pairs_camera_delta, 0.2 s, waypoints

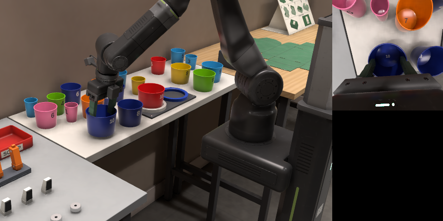R -202 10 1382, -18 85 50, 62 -30 73, 68. Base. Camera 1478, 6 -90 -42

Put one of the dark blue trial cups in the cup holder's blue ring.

position x=+5 y=-34 z=-12 grip=+4 | base forward=+0 left=+0 turn_left=+0.0
